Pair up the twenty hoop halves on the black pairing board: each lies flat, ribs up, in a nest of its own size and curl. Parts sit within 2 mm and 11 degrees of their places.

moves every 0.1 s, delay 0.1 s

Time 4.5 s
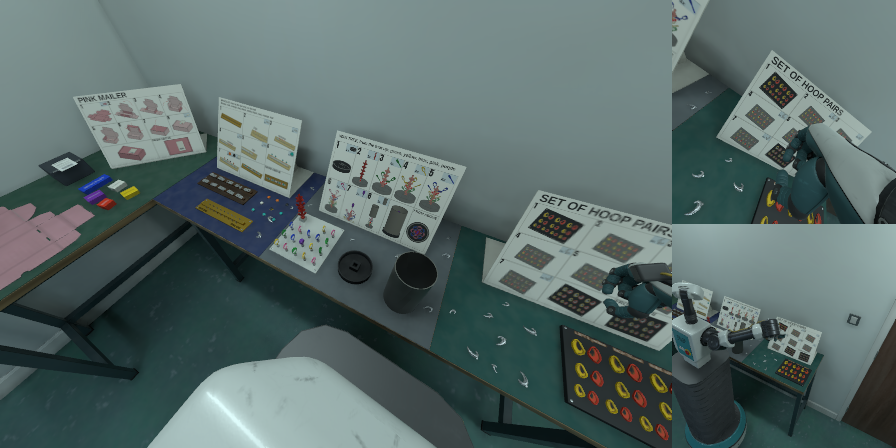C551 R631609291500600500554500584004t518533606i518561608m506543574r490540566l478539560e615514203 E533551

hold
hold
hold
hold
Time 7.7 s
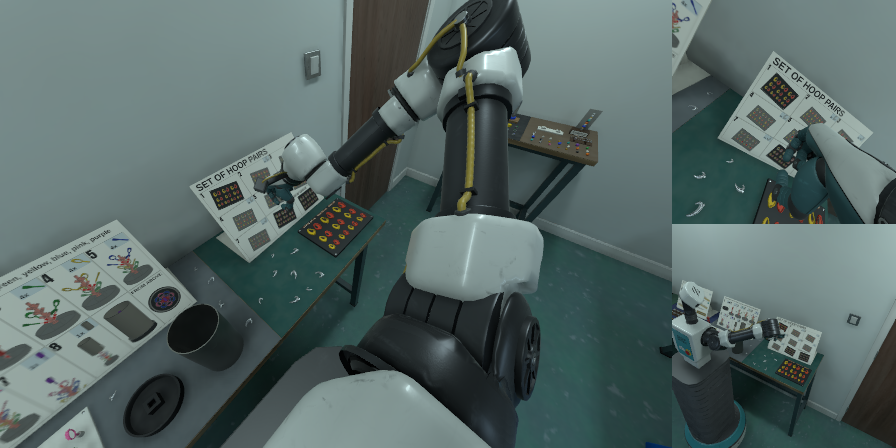C547 R461610370500600500425500566004t518533606i518561608m506543574r490540566l478539560e544515339 E452547

R501494506502500501500
R502491510503501502500
R504488514504501502500
R505485518506501502500
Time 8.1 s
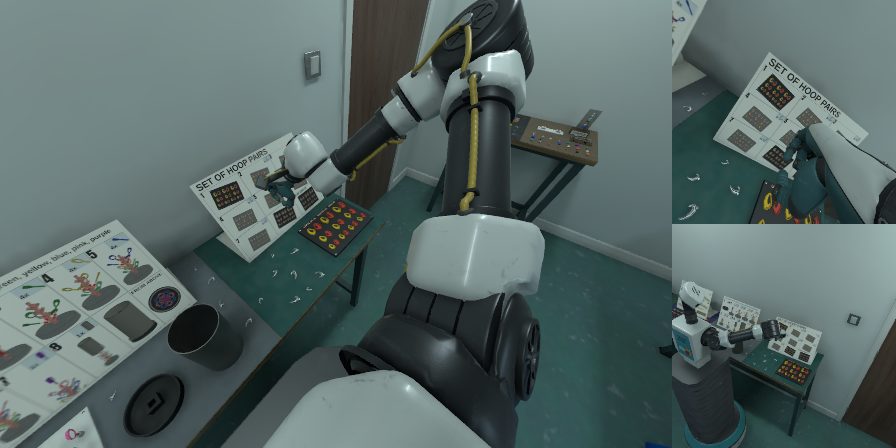C547 R461608373499600502426498567004t518533606i518561608m506543574r490540566l478539560e546516339 E452547

R507482521507502502500
R509480524507502503500
R512479527508503503500
R515477530508503503500
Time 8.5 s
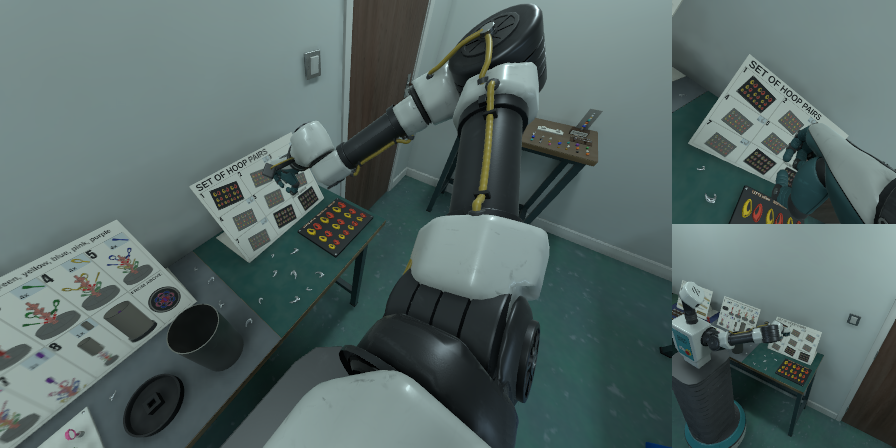C547 R464602382496599511427490568004t518533606i518561608m506543574r490540566l478539560e553519338 E452547

R517476532509504503500
R519476532509504503500
R523477533509504502500
R526479533509504502500
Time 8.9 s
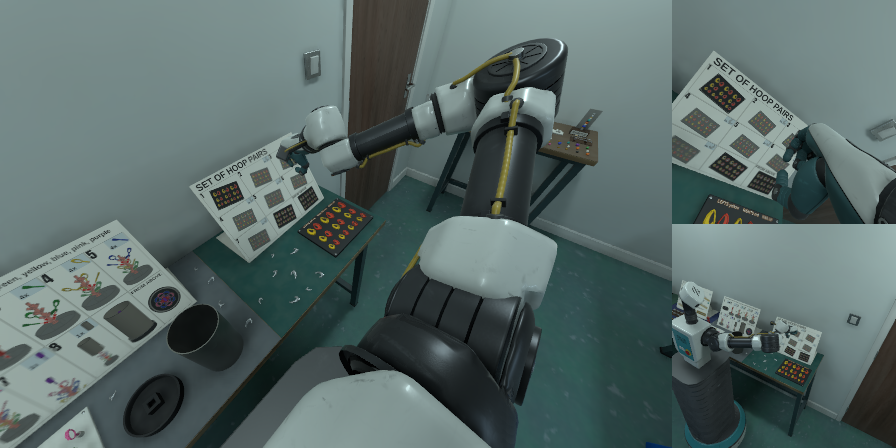C547 R471593395492597523431478569004t518533606i518561608m506543574r490540566l478539560e562527337 E452547

R528482533508505501500
R530485532507506500500
R533488532507505499500
R535493531506505497500
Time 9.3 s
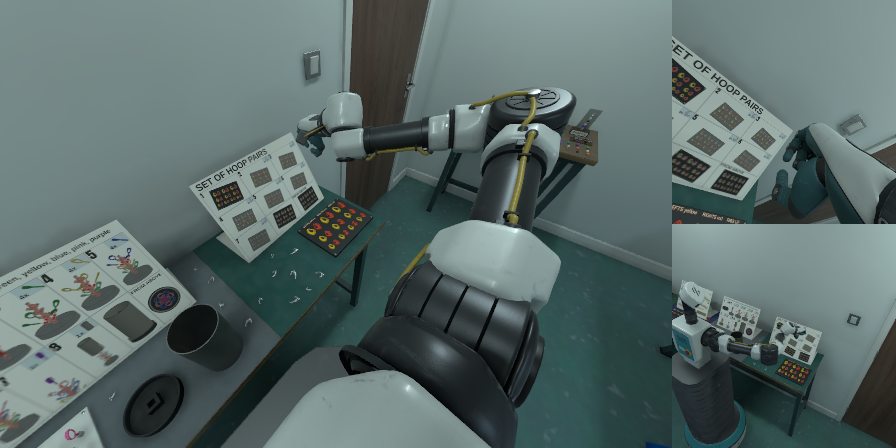C547 R482586410492594533436470571004t518533606i518561608m506543574r490540566l478539560e571539335 E452547

R535500528504504495500
R534506525502503493500
R531512521500501492500e496546498
R528515517499499490500e491546500
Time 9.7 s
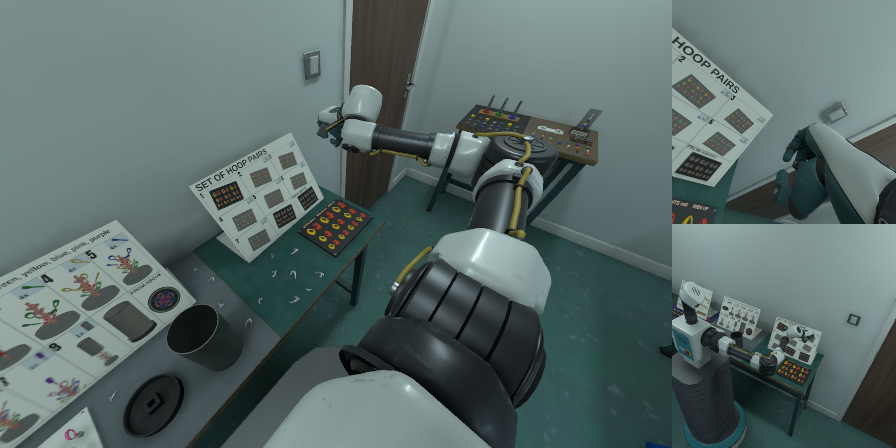C547 R495585421498592539439468572004t518533606i518561608m506543574r490540566l478539560e574556334 E452547

R523520512497496489500
R518522508496494488500
R513524505494491489500
R508526502493488489500
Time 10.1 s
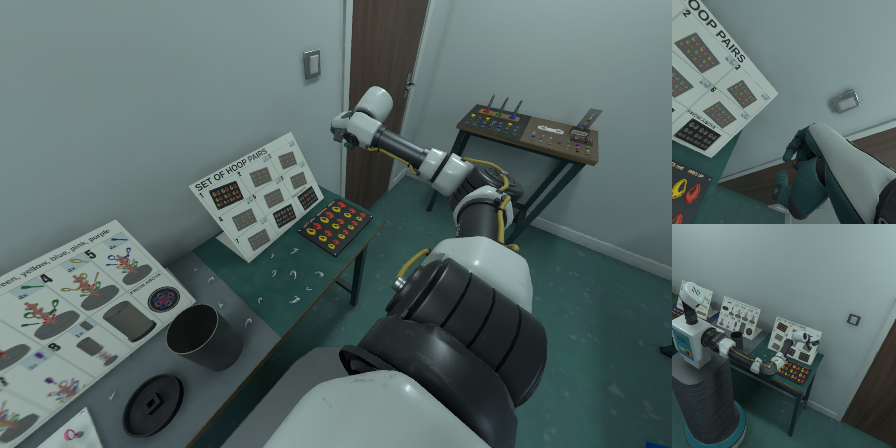C547 R507593428511593535432481571004t518533606i518561608m506543574r490540566l478539560e569571334 E452547

R502526499493486490500
R496526496493484491500
R489526495492482492500
R483525494492480493500
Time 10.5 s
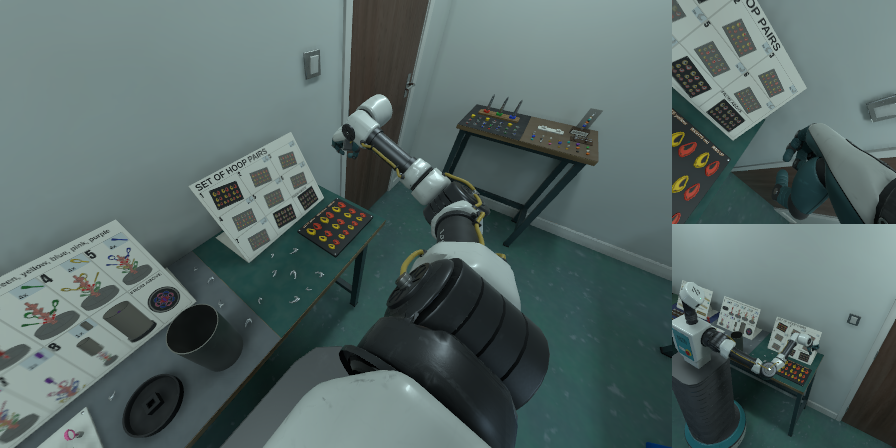C547 R509605428517594528418498557004t518533606i518561608m506543574r490540566l478539560e560582336 E452547

R475523493492480495500
R471520494493482496500
R468515495493486497500
R468510495493492497500
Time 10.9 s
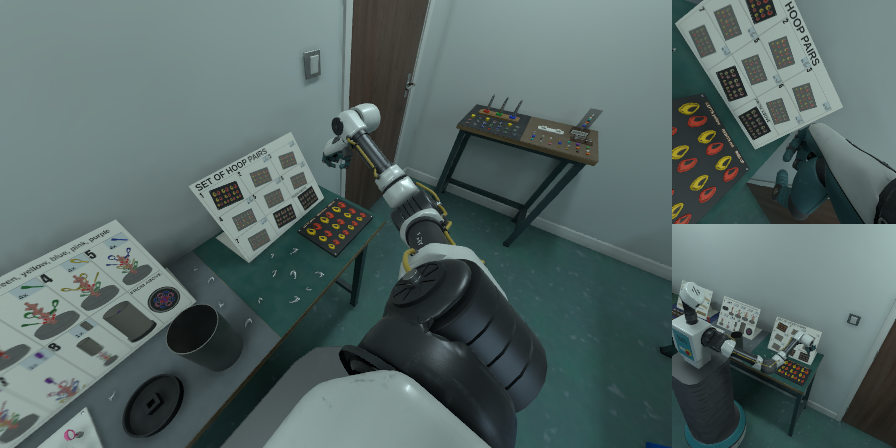C547 R500615426518596522406510533004t518533606i518561608m506543574r490540566l478539560e542590339 E452547

R468505495492497497500
R470501495492502495500
R472496494493505494500
R473493493494506493500
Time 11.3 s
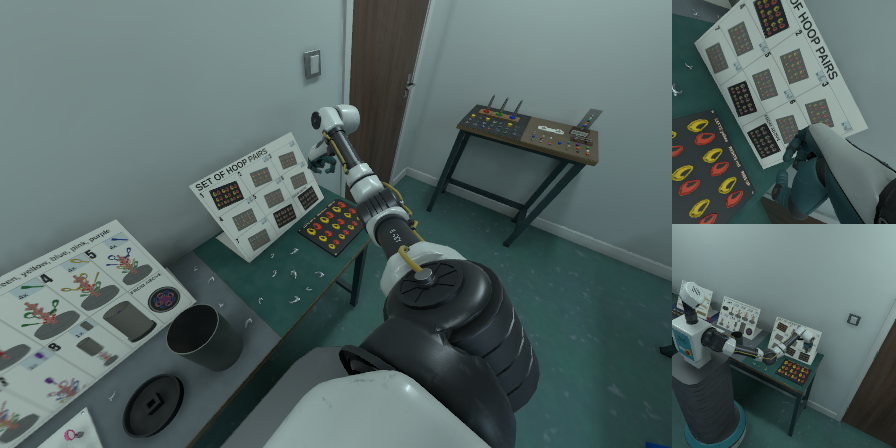C547 R489619424520597514404516525004t518533606i518561608m506543574r490540566l478539560e522589341 E452547

R475490492494507493500
R475487491495507493500
R477485490496507492500
R479484489496506492500
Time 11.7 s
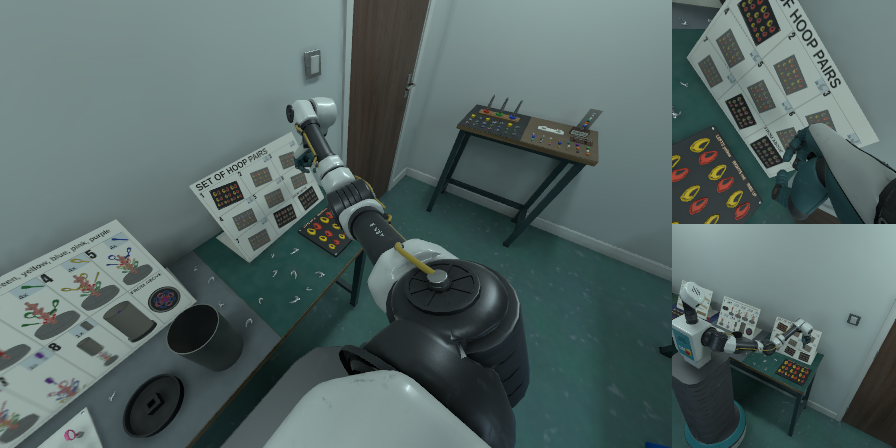C547 R478616421530595502410528532004t518533606i518561608m506543574r490540566l478539560e506582342 E452547

R481483488497505493500
R483483488498504493500
R484484489499503494500
R486485490499503495500
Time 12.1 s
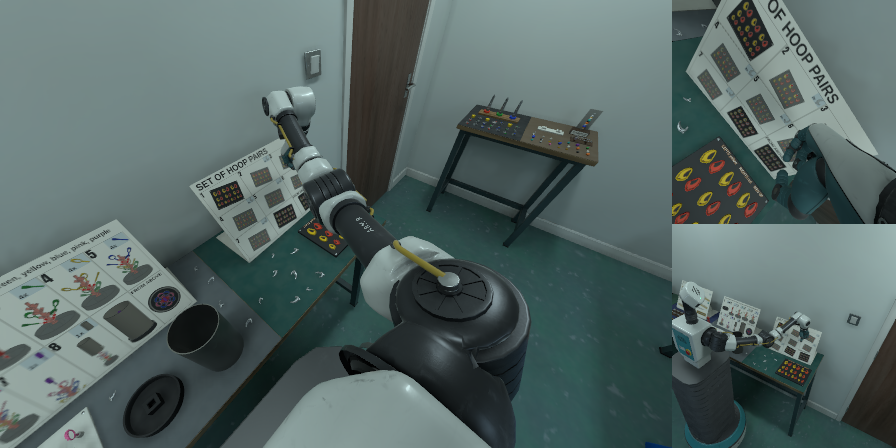C547 R471611418539592495415538536004t518533606i518561608m506543574r490540566l478539560e495575341 E452547

R490487491499502495500
R492489493499502496500
R495490494500501497500
R497493495
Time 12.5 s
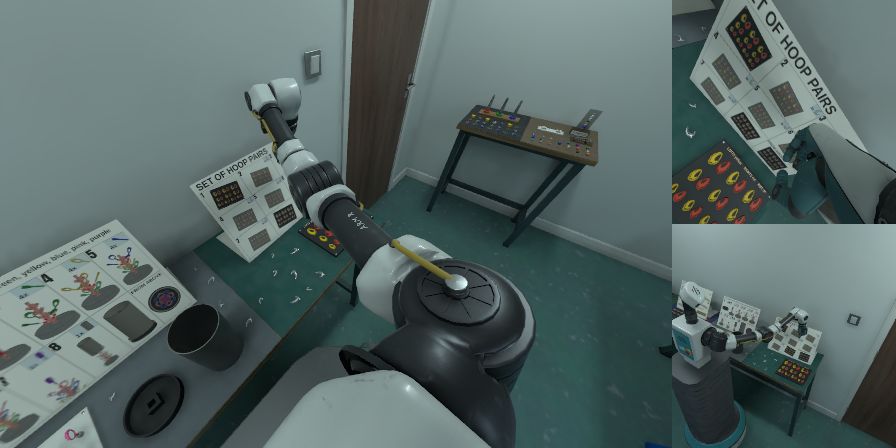C547 R466605415546588492420545539004t518533606i518561608m506543574r490540566l478539560e489570339 E452547

hold
R500498498
hold
hold
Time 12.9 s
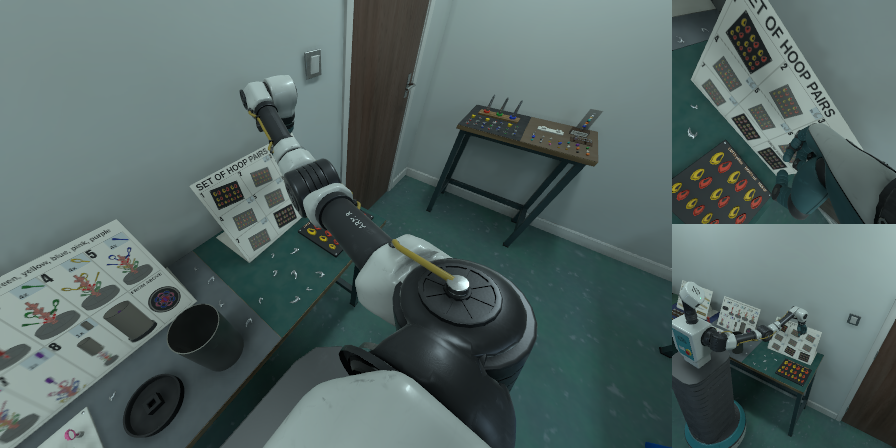C547 R465604414547588492420546539004t518533606i518561608m506543574r490540566l478539560e488569339 E452547

hold
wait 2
R501498496
hold
R502498497
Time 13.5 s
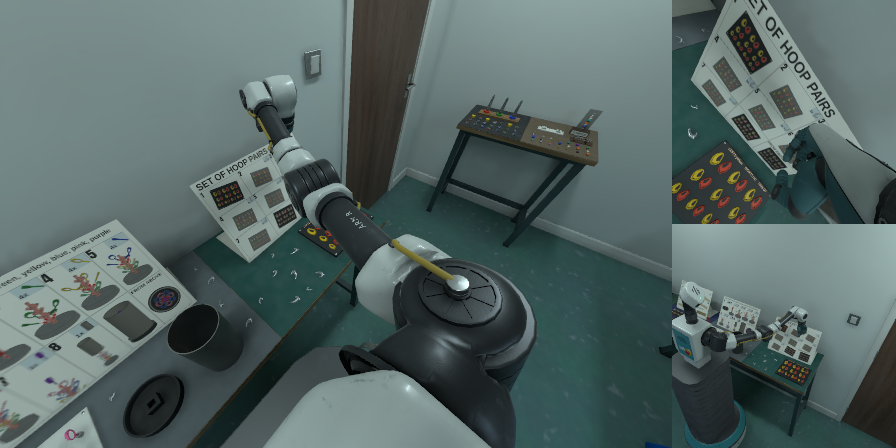C547 R465604414547588492420546539004t518533606i518561608m506543574r490540566l478539560e488569339 E452547

R501497498
hold
hold
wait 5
R500498495500501501500
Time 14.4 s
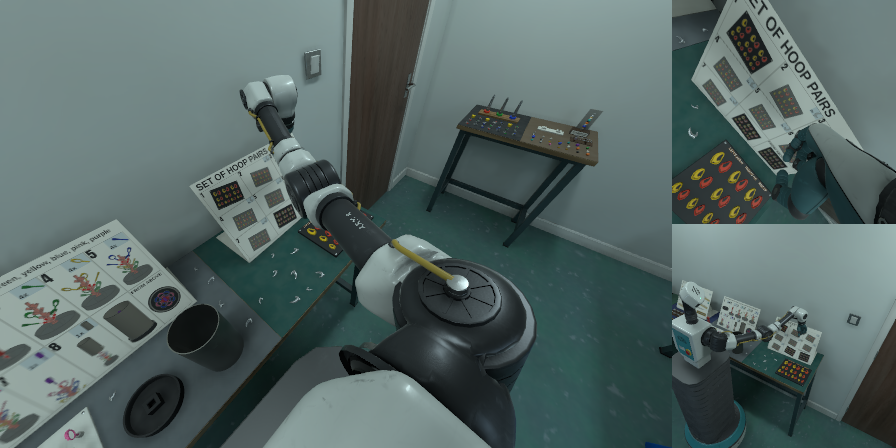C547 R465604414547588492420546539004t518533606i518561608m506543574r490540566l478539560e488570339 E452547

R501499493
R501502489501502502500
R501506485501502503500
R501513480501503505500
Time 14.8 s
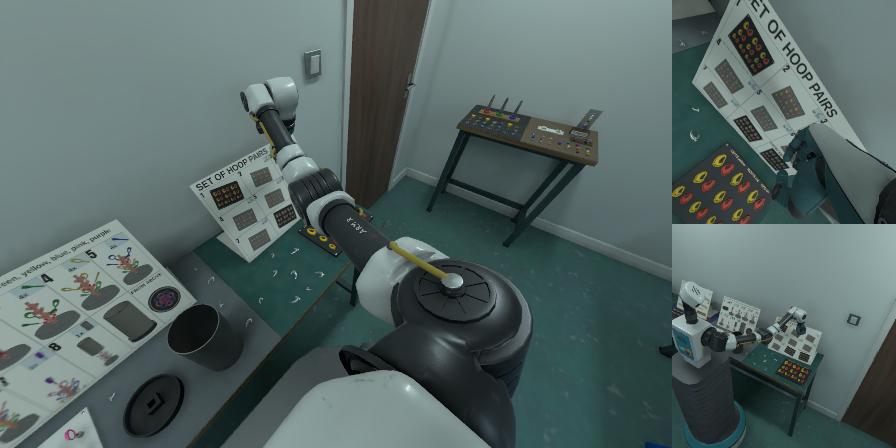C547 R465604412545589491420545541004t518533606i518561608m506543574r490540566l478539560e489574338 E452547

R501520476501504506500
R501527472501505507500
R501531469502506509500
R501536466502507510500
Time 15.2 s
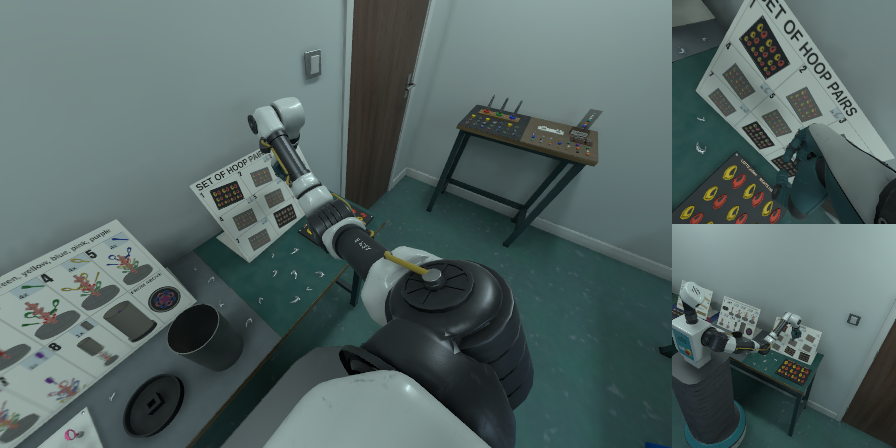C547 R464613403538592491419537546004t518533606i518561608m506543574r490540566l478539560e498592334 E452547

R501539464503507510500
R501540463503507510500
R501540463503507510500
R500540463503507511500
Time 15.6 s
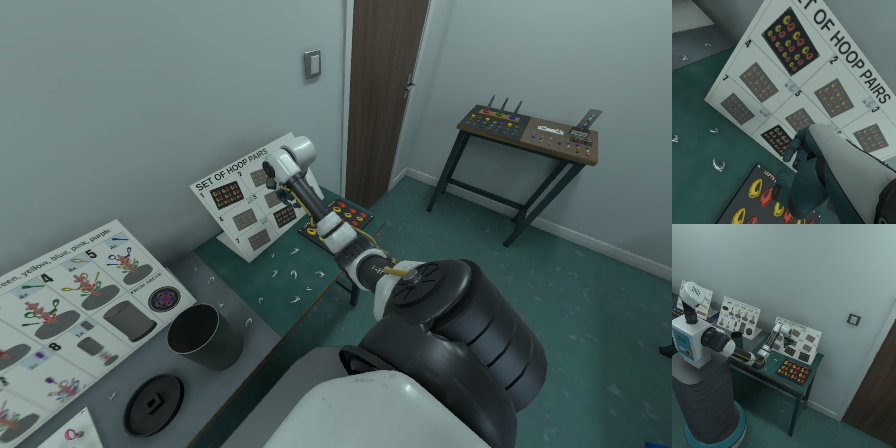C547 R464631388522597493420522556004t518533606i518561608m506543574r490540566l478539560e513611324 E452547

R500540464504507510500
R500540466504507510500
R500538470504507509500
R501533477503505507500
